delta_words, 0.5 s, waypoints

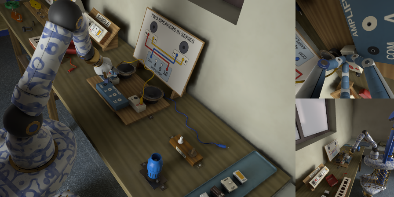R -106 788 1070, 42 79 44, -90 31 31, 5, tips 0 -6 145, 10 6 147, -11 9 146. Base. Camera 850, 5 65 76, 100 -8 0

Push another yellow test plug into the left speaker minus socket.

R right 4 up 4 away 3 tipnear 4 tipleft 4 open 2t500499500i501501500m499500500 B500500500
